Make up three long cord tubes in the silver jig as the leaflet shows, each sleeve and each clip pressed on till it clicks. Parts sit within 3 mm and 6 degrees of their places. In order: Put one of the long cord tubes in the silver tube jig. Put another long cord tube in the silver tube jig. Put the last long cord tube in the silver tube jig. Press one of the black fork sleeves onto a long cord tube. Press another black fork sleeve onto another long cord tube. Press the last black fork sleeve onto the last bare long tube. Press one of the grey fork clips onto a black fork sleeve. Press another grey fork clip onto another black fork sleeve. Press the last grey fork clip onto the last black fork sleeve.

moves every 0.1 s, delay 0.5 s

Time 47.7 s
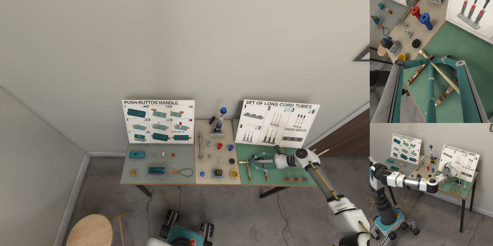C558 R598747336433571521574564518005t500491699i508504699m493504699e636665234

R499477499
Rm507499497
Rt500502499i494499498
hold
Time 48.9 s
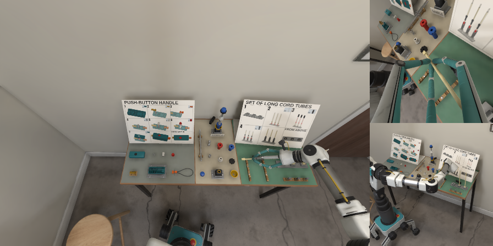C558 R598734336433572521575564518005t500491699i508505699m493504699e637661231

R534487499493498477500t500502499i495497498m505498498
R535487499493498476500i496497498
R534487500493498476500m504498498
R534487500493498476500
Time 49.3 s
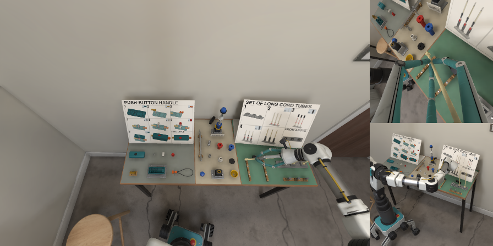C558 R603733336440578518580557517004t500491699i507506699m494505698e637659232

R534487500493499476500
R534488500493499476500e494487516
R534488500494499476500e494487516
R534488499494498476500
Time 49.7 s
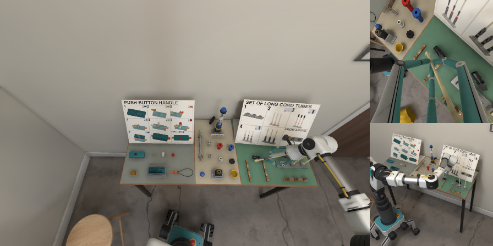C558 R617730335464593510593535515004t500490699i506506698m495505698e636653236

R533489499493498477500t500503499i497497499m503497499
R529492500494498480500
R524496500495499483500
R516503499497499488500
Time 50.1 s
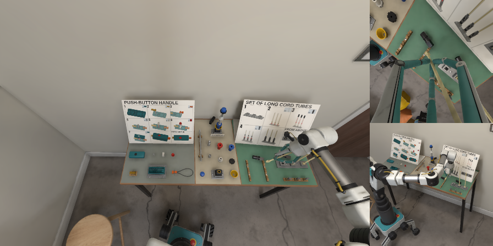C558 R628727335485599503598514515004t500490699i506506698m495505698e635650239

R508509499
R503509499
hold
R499501499500500499500
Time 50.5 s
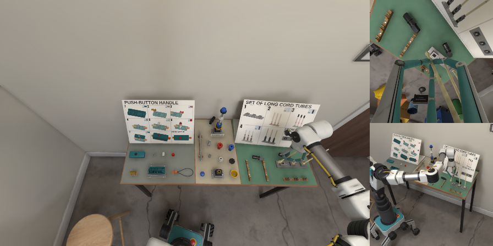C558 R640725335509600496598492517004t500491699i507506698m495505698e633647244

Ri497496498
hold
hold
R498499499502502499500
